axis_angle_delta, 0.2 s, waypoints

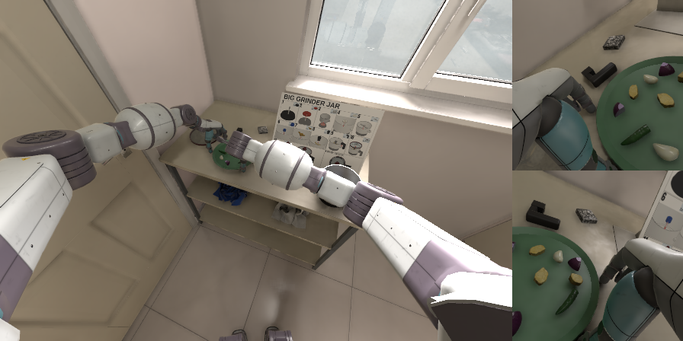R 735 -27 839, 6 8 -99, 75 -67 -1, 61, tips 22 3 153, 21 114 155, 8 54 93. L 876 139 839, -7 -8 -99, -78 63 1, 61, tips 21 -2 154, 22 -114 154, 8 -55 93. Base. Camera 127 -6 1524, 63 -5 -78, -7 -100 0

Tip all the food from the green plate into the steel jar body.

right position: 0.1 0.0 -0.3; rotation: 0.53 0.85 0.04 0.5; gripper: 6.1; thumb: 0.0 0.0 0.1; index: 0.0 -0.1 0.0; middle: 0.0 -0.1 0.0
left position: 0.1 0.0 -0.3; rotation: 0.61 0.77 -0.19 0.4; gripper: 6.1; thumb: 0.0 0.0 -0.1; index: 0.0 0.0 0.0; middle: 0.0 0.0 -0.1
base: 0.0 0.0 0.0
